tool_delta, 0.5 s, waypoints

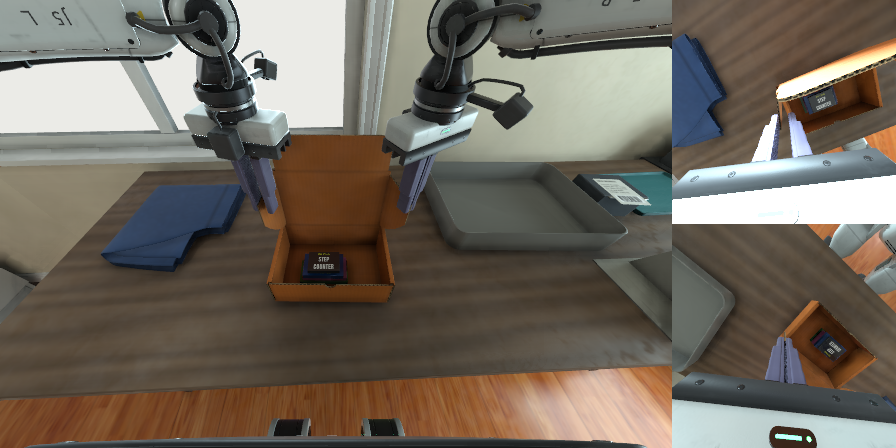R 133 283 317, 0 100 3, -86 2 -52, 2. L -133 280 313, 0 100 4, 97 1 -25, 18. Base. Head 0 47. Camera 1278, 0 73 68, 100 0 0

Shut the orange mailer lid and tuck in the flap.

R500500500500500500498 L500496447500500499500 B500500500 E499499
